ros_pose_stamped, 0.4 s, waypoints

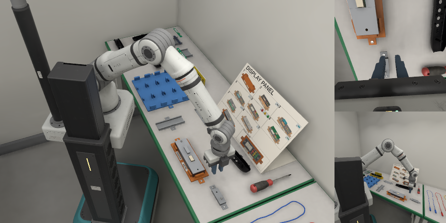R -189 -540 90, -1 -3 -100, 53 -85 2, 21. Base. Camera -924 -444 1127, 70 10 -70, 15 -99 0
pose: {position: {x: -0.1890, y: -0.5395, z: 0.0900}, orientation: {x: 0.960, y: 0.278, z: -0.011, w: 0.013}}
gripper: {position: 0.0212}
base: {forward: 0.0000, left: 0.0000, turn_left: 0.000}

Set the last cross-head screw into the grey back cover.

pose: {position: {x: -0.2477, y: -0.5630, z: 0.0843}, orientation: {x: 0.821, y: 0.570, z: -0.011, w: 0.008}}
gripper: {position: 0.0217}
base: {forward: 0.0000, left: 0.0000, turn_left: -0.001}
